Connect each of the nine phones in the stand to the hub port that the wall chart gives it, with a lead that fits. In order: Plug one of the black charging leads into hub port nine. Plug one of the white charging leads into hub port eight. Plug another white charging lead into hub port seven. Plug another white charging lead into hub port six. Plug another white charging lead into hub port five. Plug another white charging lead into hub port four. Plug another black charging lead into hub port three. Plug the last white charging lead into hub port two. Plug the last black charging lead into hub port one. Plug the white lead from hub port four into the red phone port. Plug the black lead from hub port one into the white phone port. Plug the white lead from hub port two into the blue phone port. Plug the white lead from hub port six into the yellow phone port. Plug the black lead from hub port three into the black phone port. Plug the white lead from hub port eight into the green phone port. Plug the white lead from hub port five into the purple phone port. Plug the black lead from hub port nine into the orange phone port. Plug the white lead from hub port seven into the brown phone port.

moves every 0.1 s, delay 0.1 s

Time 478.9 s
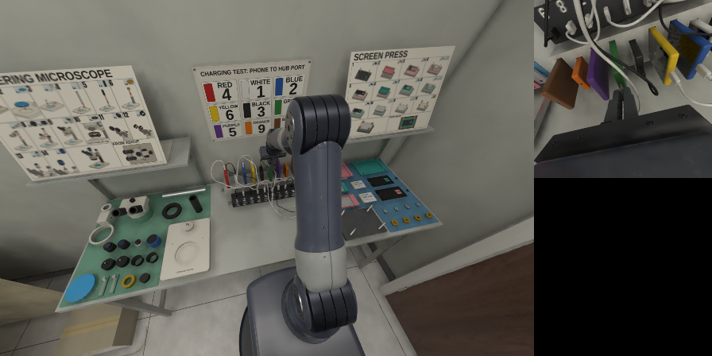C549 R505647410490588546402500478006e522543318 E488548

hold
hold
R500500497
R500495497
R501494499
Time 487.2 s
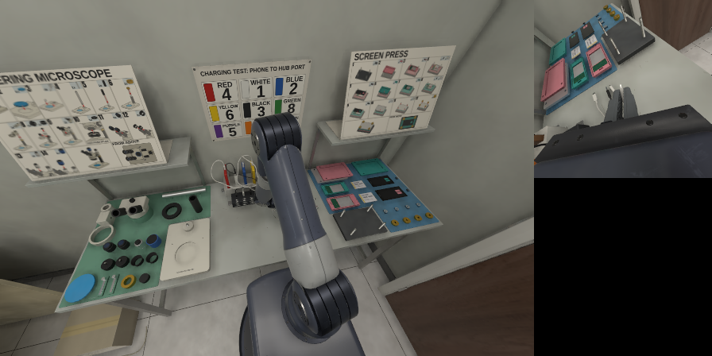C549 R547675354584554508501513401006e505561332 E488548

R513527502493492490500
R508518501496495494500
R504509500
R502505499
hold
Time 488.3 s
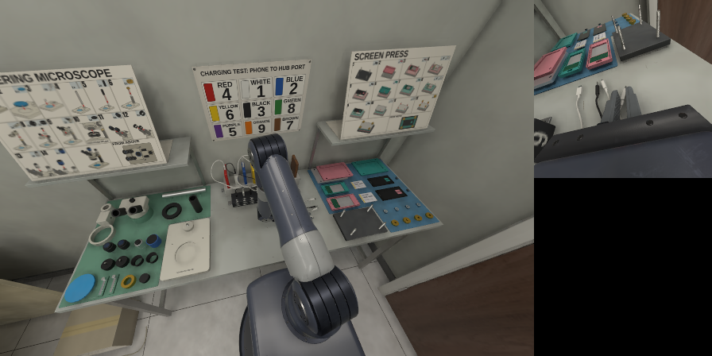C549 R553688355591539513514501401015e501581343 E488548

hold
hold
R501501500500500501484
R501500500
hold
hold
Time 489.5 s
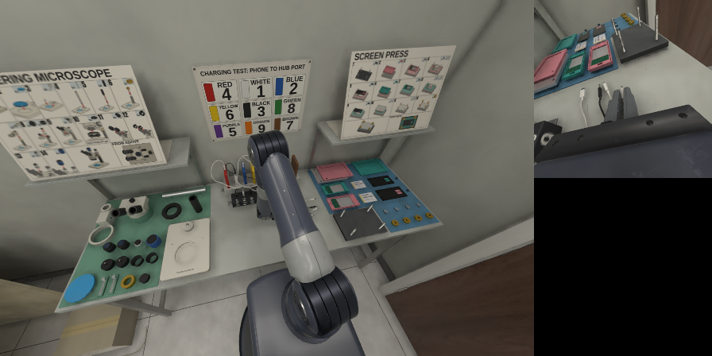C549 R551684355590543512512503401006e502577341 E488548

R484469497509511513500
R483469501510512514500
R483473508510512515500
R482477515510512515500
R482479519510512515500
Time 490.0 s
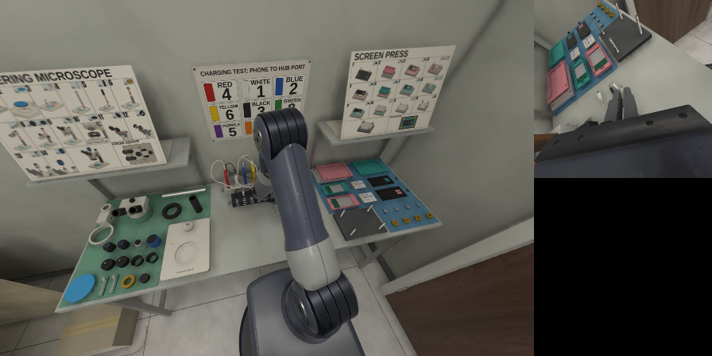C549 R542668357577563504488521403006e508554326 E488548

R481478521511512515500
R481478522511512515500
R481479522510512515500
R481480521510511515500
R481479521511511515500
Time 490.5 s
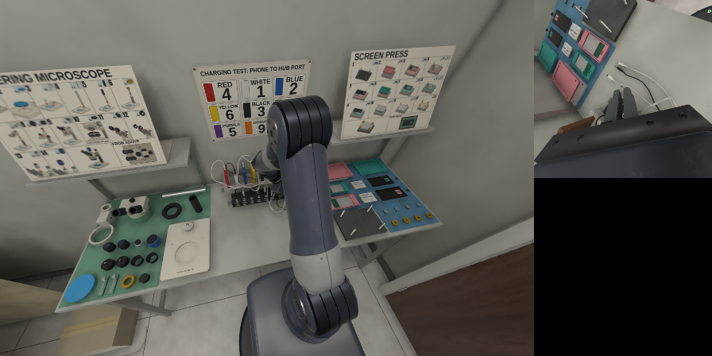C549 R531656368557582503459532414006e515544316 E488548

R481479522510512515500
R480479522510512515500
R480479522510512515500
R481480522510512514500
R482483524511512515500
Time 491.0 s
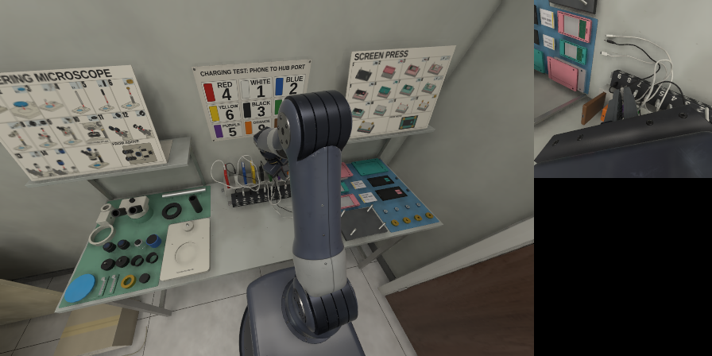C549 R520644381533594510432531433006e519539310 E488548

R483488524511511515500
R484492526510511515500
R485494528510512515500
R486496529511512515500
R486497527511511515500
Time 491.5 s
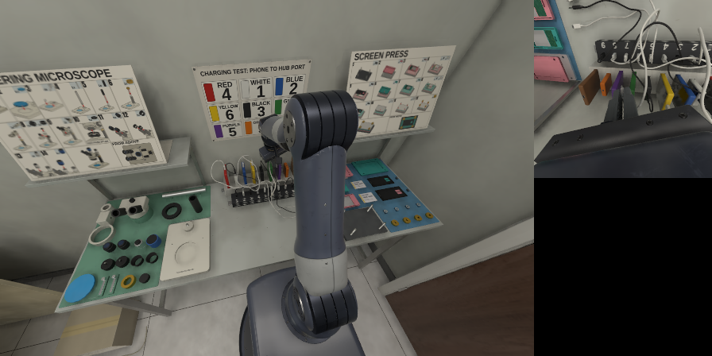C549 R510639395510597524412520457006e521539311 E488548

R488503525511511515500
R492510522510511514500
R495512516508510512500
R497509510506507509500
R499505505
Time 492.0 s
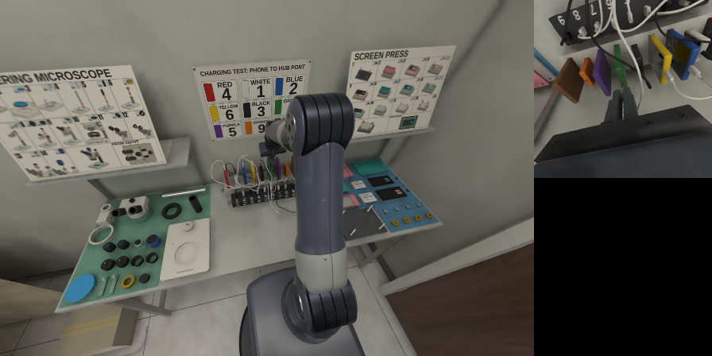C549 R505643408493591541403502477006e522541315 E488548

R501502501501501501500
hold
hold
R500503498
R500506498500499501500
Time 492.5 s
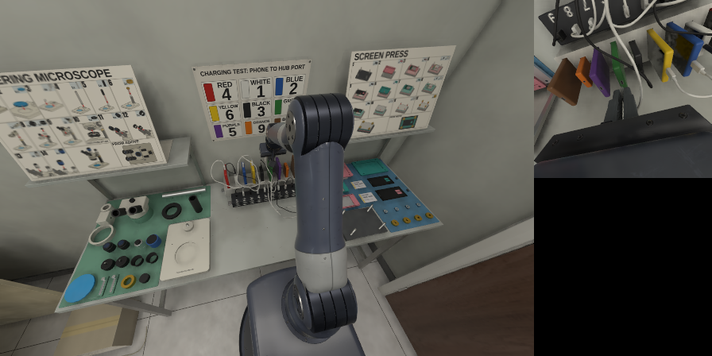C549 R505644409491590543402500479006e523542316 E488548

R500507499
R501506500
R500506499
R501509499
R501512499
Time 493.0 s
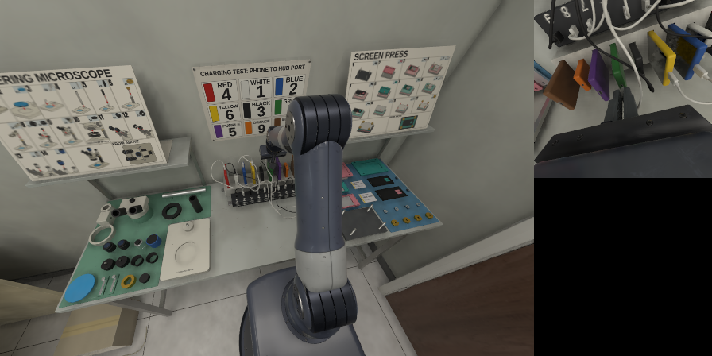C549 R505647409490590543402500478006e523543318 E488548

R500514499
R500512499
R500509499
R501508499
hold
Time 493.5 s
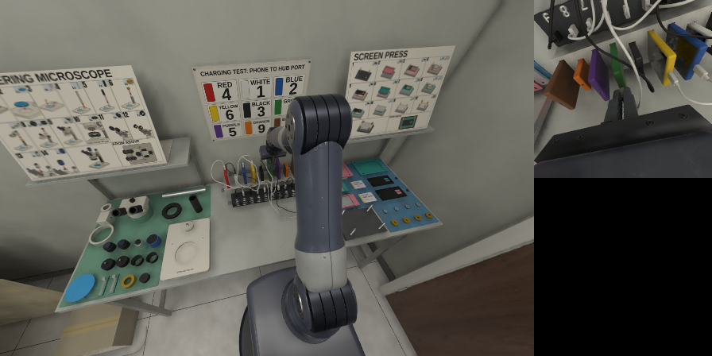C549 R505647409490589544402500478006e523543318 E488548

hold
R500501499
R500495499
R500494499
hold
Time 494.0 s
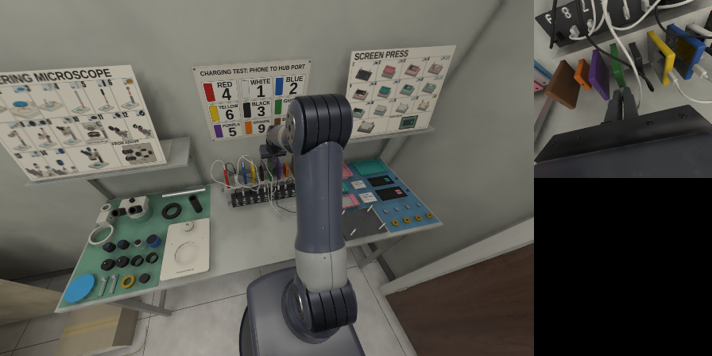C549 R505645408490590542402500478006e523543317 E488548

hold
hold
R501500501500501500500
R501501502
R500503501
R500505500
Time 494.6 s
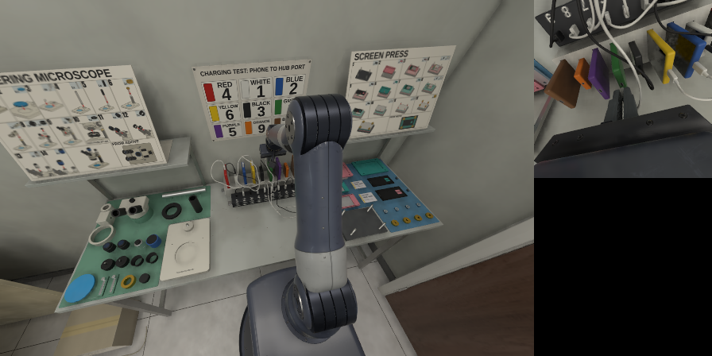C549 R505646409491590542402500479006e523543317 E488548

R500507499
R501510498
R501513499
R501515499
R501513499498500499500
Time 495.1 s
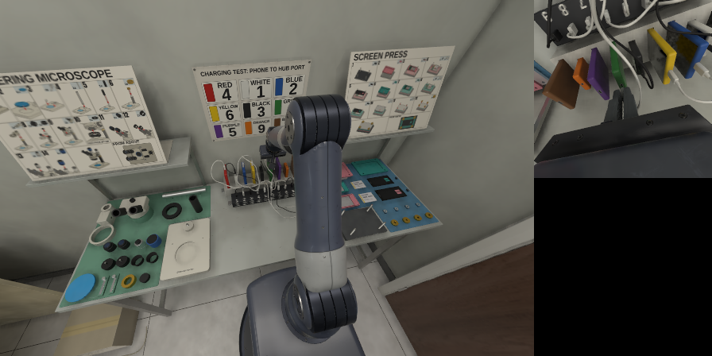C548 R505646410490589544402500479006e522543318 E488548

R501510499
R500509499
hold
hold
R501502499
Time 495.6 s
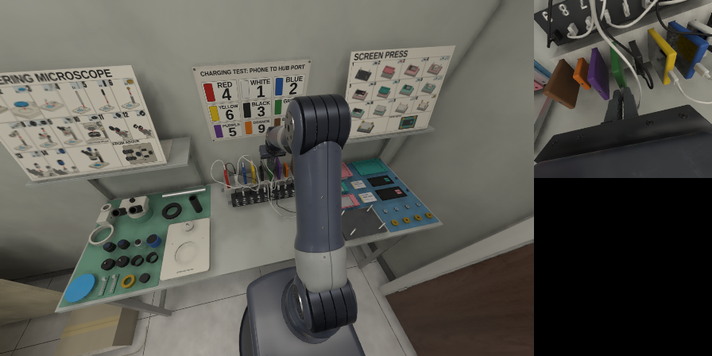C549 R504646410491589544402500479006e522543318 E488548

R501496499
R501495499
hold
hold
hold
R501500498
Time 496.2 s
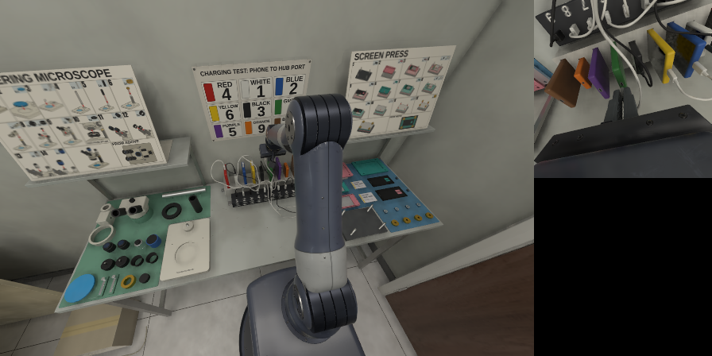C549 R505645409491590543402500479006e523543317 E488548

R501502496
R500503497
R500504499
R501507499499500500500
R501510499
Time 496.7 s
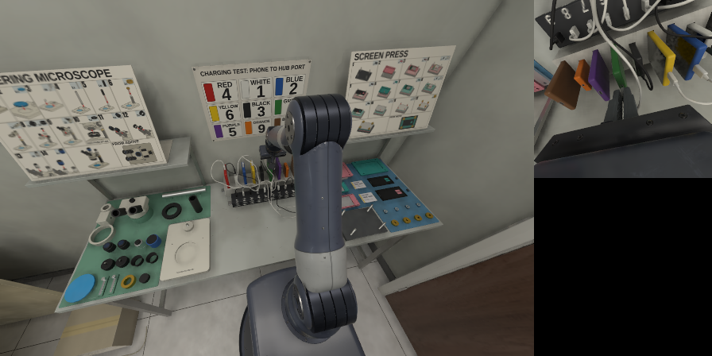C549 R505647408491590543402500479006e522543317 E488548

R501512499
R500512498
R500507499
R501503499
R501502499
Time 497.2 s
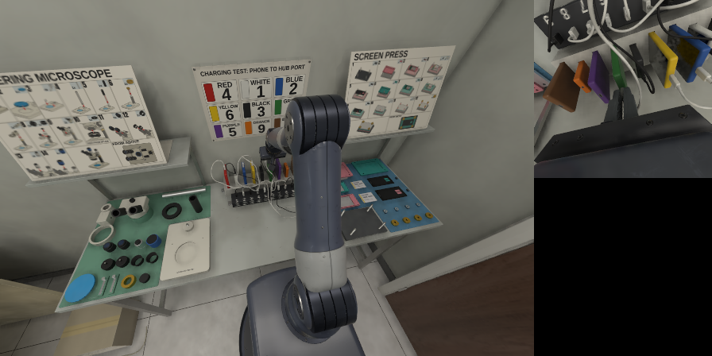C549 R505648409491590543402500479006e522543318 E488548

hold
hold
R500502499500500500510
hold
hold
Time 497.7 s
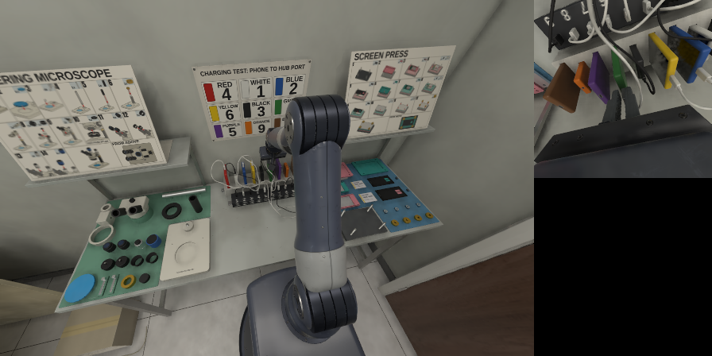C549 R505648408491590542402500479015e522544318 E488548

R501499499
R502497496
R503492491
R503489486497500500500
R503488484493500499500
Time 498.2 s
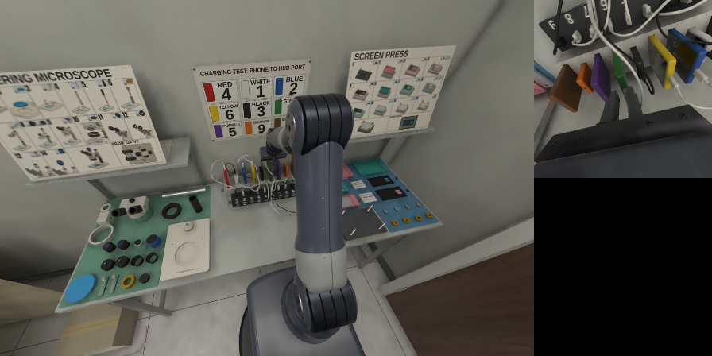C549 R505647406491590542402500479016e523542316 E488548

R504490483491498496500
R505492482493495493500
R507493476493491489500
R511493468491486484500
R516496467489484482500
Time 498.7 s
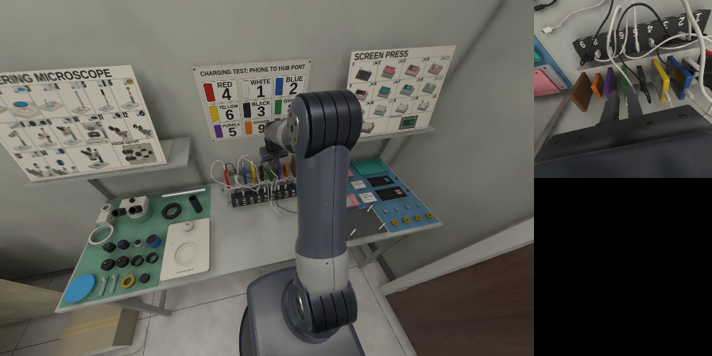C549 R508642395501596528406510469016e523539311 E488548

R523502468488483481500
R528507472489483481500
R530509474489483481500
R530510474488483481500
R529512475489483481500
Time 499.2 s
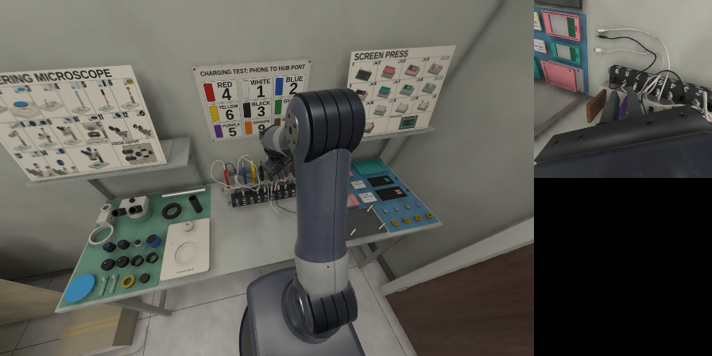C549 R522644379530595512429530436016e521537307 E488548

R526517478489484481500
R523524480489484481500
R520529483489483481500
R518531485489483481500
R517531485489484482500
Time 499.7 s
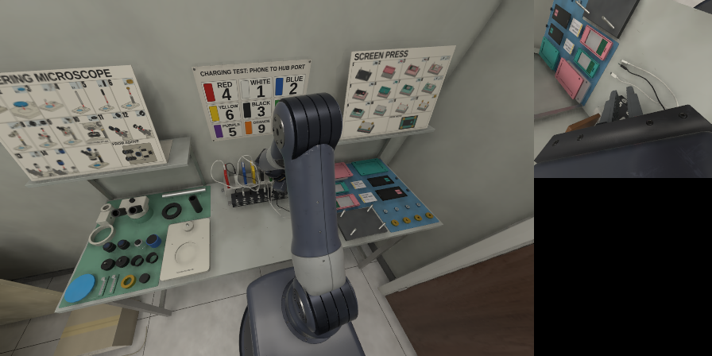C549 R535657368559580508466533412016e517541314 E488548

R517531485489484482500
R517531485489483481500
R517531485489483481500
R516530489489483482500
R516528494489483482500
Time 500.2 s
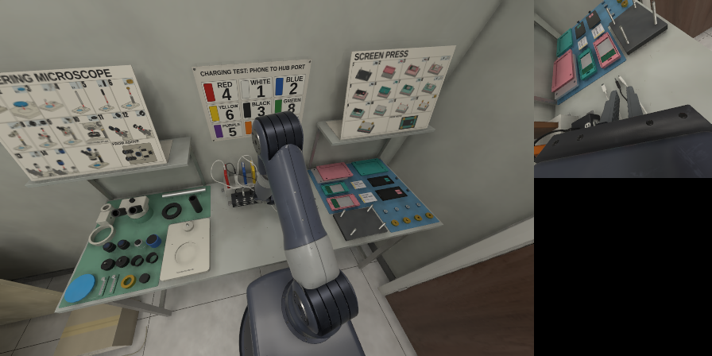C549 R544674360580558515506518402016e506557329 E488548

R514524498491485484500
R511517501493489488500
R507509502495493492500
R503504500
hold
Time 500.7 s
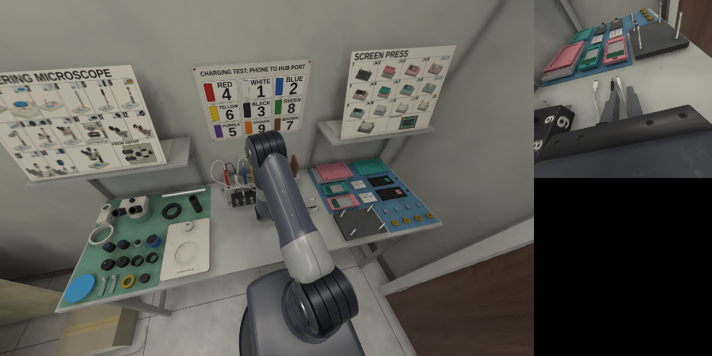C549 R549684360588540526529500404016e500576340 E488548

hold
R501499500
hold
hold
R501499500
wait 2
R501500500
hold
R503500500500498500500
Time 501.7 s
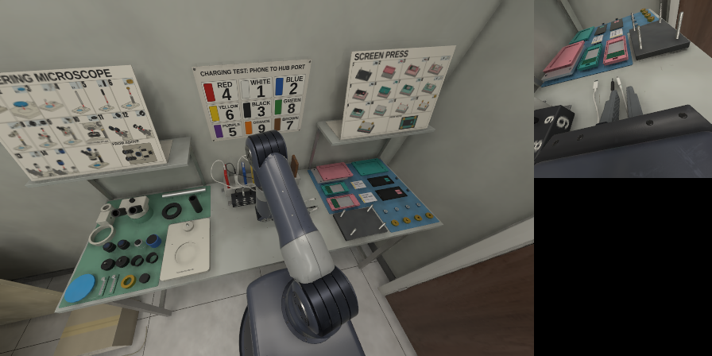C549 R550684361587541526529500404016e500576340 E488548

R514500504500492500500
R525501508501487500500
R525503508501490500500
R518504506500496500500
R510503503
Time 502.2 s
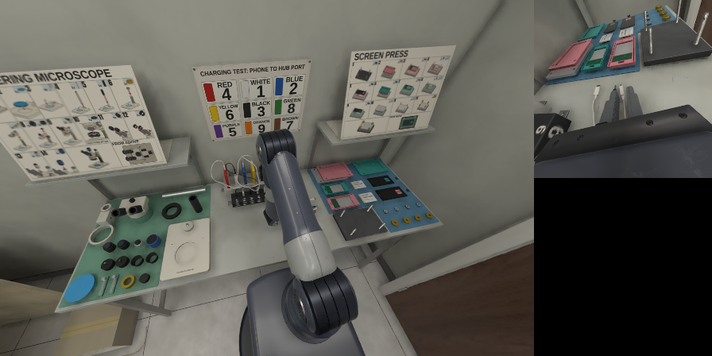C549 R558685364583540538542501409016e508577343 E488548

R506502501
R504502499
R503502497
R502502498
R502503499
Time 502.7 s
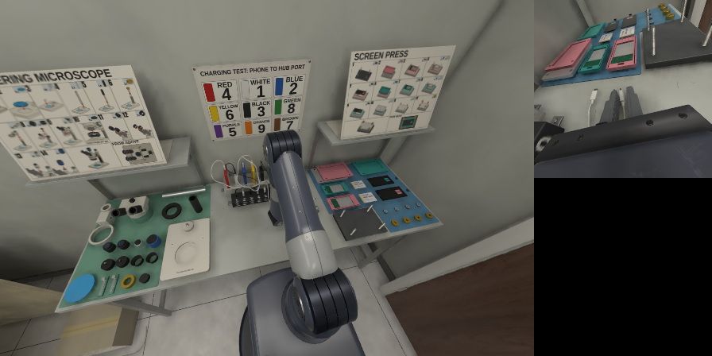C549 R561687364583540539542501409016e511579345 E488548

R502504500
R501504500
hold
hold
R500502499499500501484
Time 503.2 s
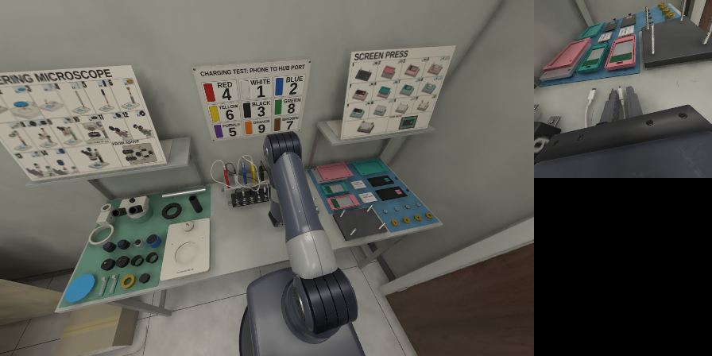C549 R562688365583540539542501409016e512581346 E488548

R500501499
hold
hold
hold
hold
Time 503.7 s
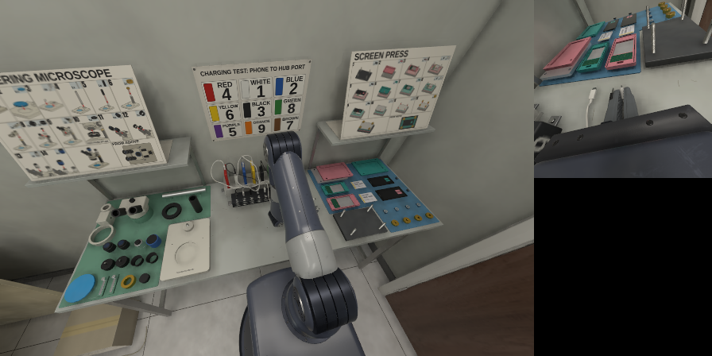C549 R561688365583540539542501409006e512580346 E488548

R500494497500501501500
R497486496501502503500
R493478495504506507500
R489473493506510511500
R487471493507511514500
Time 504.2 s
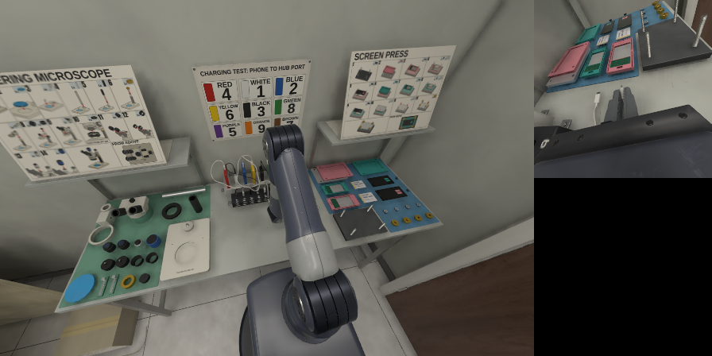C549 R559681363582545535536507407006e511572342 E488548

R486471494507512515500
R486474501507513516500
R484477508508513516500
R484479514508513516500
R484480517508513516500
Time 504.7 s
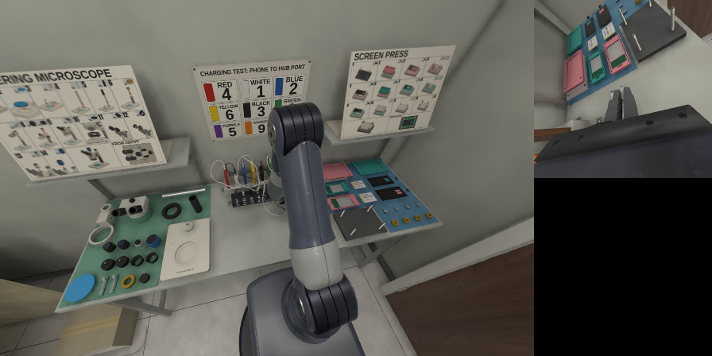C549 R551667364573564525508528404006e515551325 E488548

R483480518508513516500
R483480517508513515500
R483480517508512515500
R483480518507512516500
R483480518507513516500
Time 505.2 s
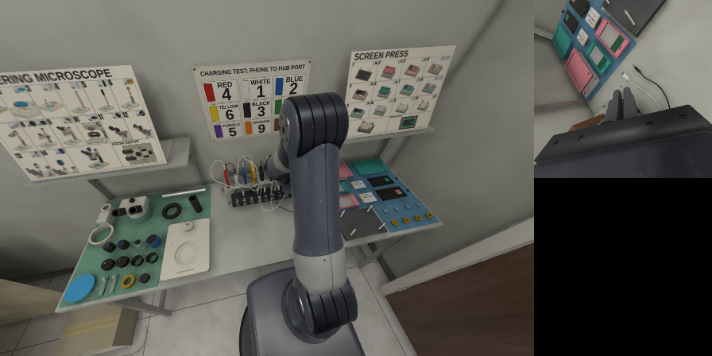C549 R541655374556580520475539412006e520541314 E488548

R482481517508513516500
R481480518508513516500
R482480518508513516500
R483482518508512516500
R483483519508512516500
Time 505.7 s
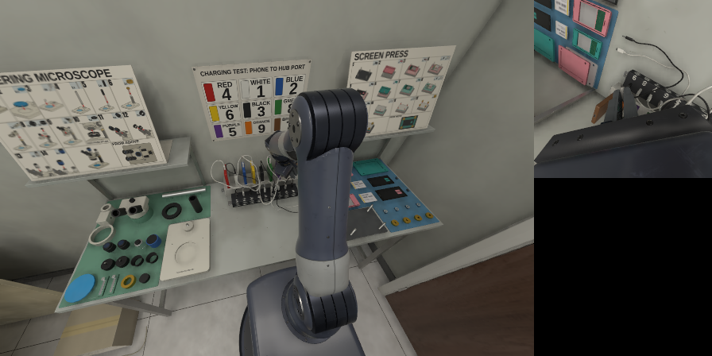C549 R531645384535591521443538428006e523537308 E488548

R484488521508513516500
R486492524508513516500
R486495525508513516500
R486496525508512515500
R487497524508512515500
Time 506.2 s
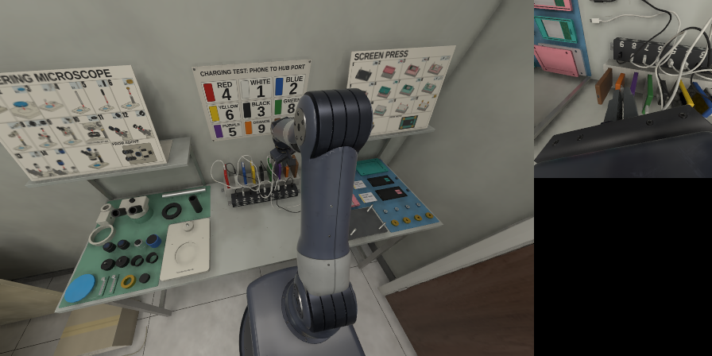C549 R522640396512595529417526450006e525538309 E488548

R488499524508513516500
R490505522508513516500
R494510519508512515500
R496510514507510513500
R497508510505507509500
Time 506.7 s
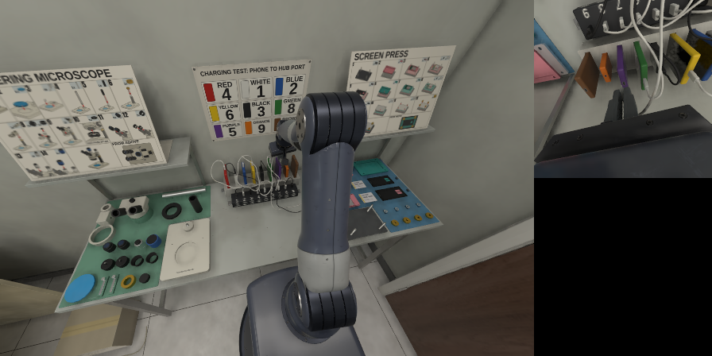C549 R516642409494591542404505474006e527541315 E488548

R499504505503503505500
R500501501501501502500
hold
hold
hold
hold
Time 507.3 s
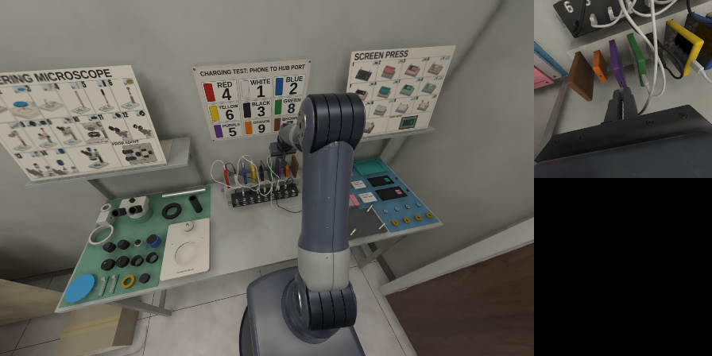C549 R515644411490588545402500479006e528542317 E488548

R500499499
R500499498
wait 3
R500503500
R500507500
R501507500
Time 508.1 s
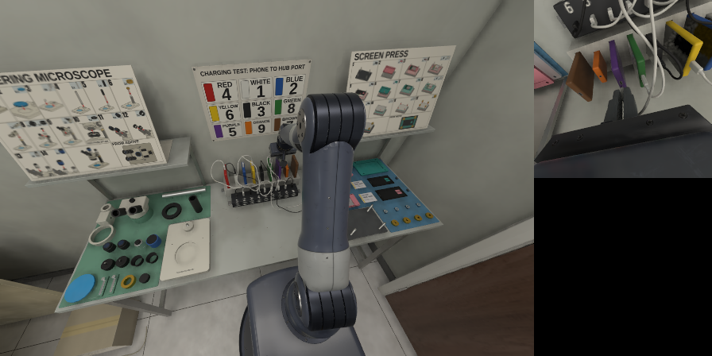C549 R515644411490588545402500479006e527542317 E488548

R501506499
R501507499
R500509498499500499500
R500512498
R500513498
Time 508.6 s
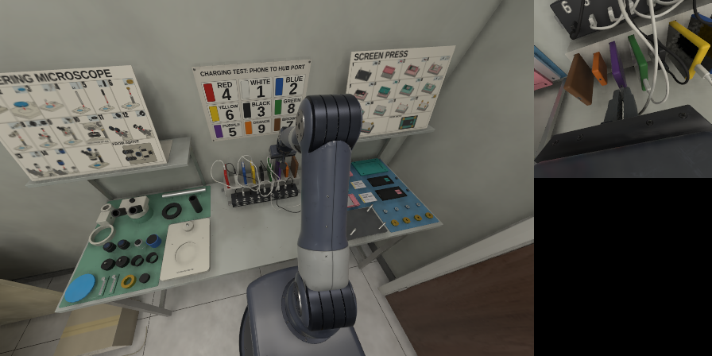C549 R515647411490588546402500479006e527543319 E488548

R500508499
R500503499
R500502499
hold
hold
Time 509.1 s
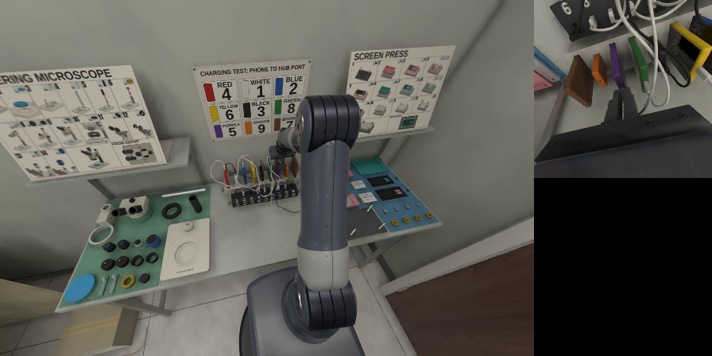C549 R515648411491588546402501479006e527544319 E488548

R501502499499500500510
hold
hold
hold
R501497496
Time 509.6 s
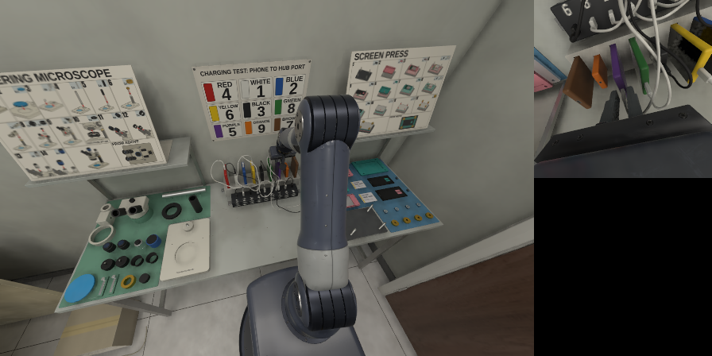C549 R515649411491589545402501479016e527544319 E488548

R502492490501500500500
R503489485498500499500
R503488484493500498500
R503490483491498496500
R505492482492495493500
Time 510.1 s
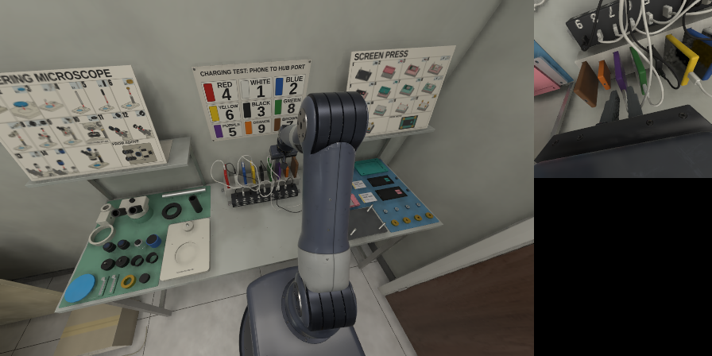C549 R516645405493592539402502478016e527541315 E488548

R507493478493491489500
R508493470491487485500
R512495466489484482500
R518501467488483481500
R522505470488484481500
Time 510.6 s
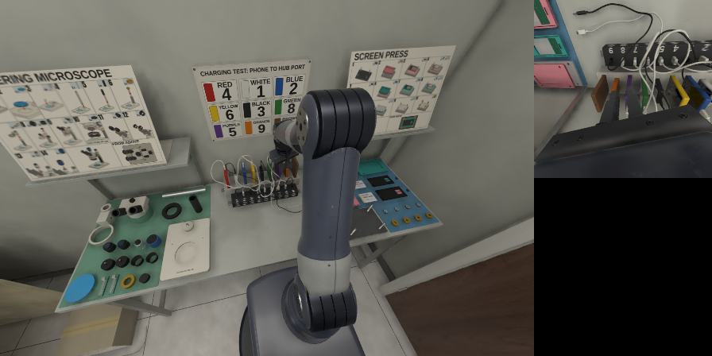C549 R522641390511597523413521455016e526537308 E488548

R524508472488484481500
R524510473488484481500
R523512474489484481500
R520516477489484481500
R516523481488484480500
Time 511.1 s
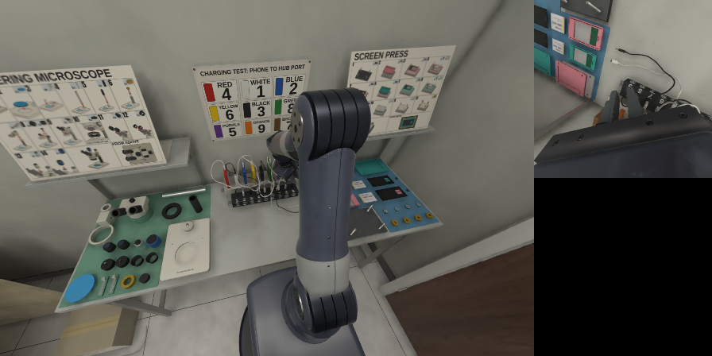C549 R534647376540591511442534426016e524537308 E488548

R513529486488484480500
R511532489488484481500
R511532490489484482500
R510533490489484482500
R510532490489484481500
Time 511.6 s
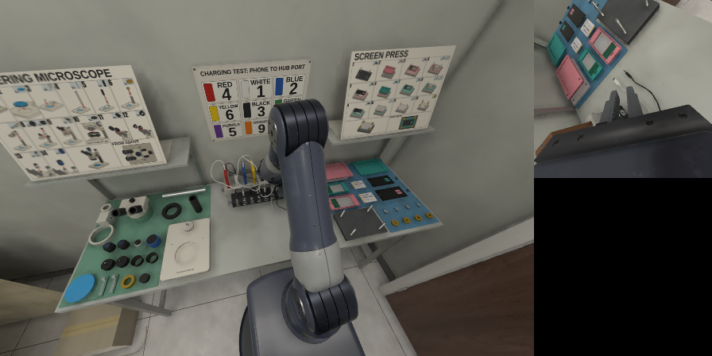C549 R541664369568573509481530406016e515547321 E488548

R510532491489484481500
R510531493489484482500
R512528497489484482500
R511522500490485483500
R509515502492489487500
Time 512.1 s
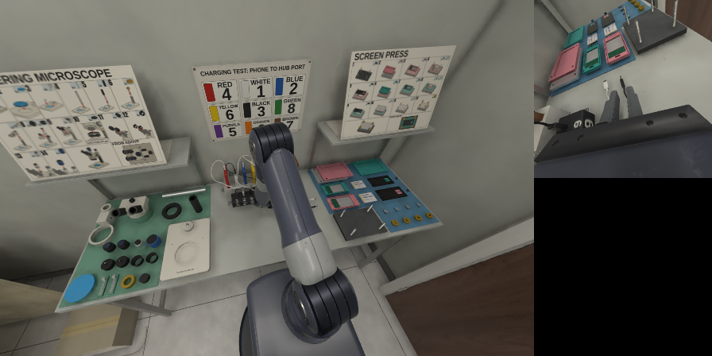C549 R546681366586548520518509402016e503568337 E488548

R506509502495493493500
R503504500498497497500
hold
hold
R501499500
R508499502500501501500
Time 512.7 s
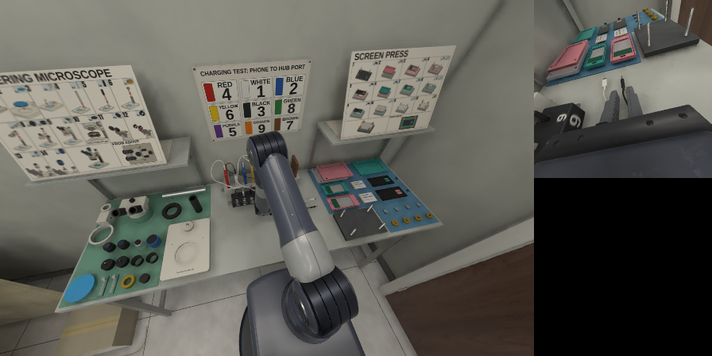C549 R548684367588540525527500404016e501577341 E488548

R520500505500502501500
R525501506501502501500
R521503505
R514505503500500500500
R509506501
